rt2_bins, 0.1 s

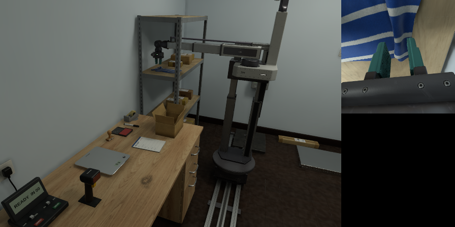R 25 -862 1166, 0 1 -100, 1 -100 -1, 30. Base. Camera 2101 43 1647, -85 -31 -42, -36 93 3

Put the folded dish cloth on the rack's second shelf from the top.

0 117 135 128 128 128 128 174 128 128 128
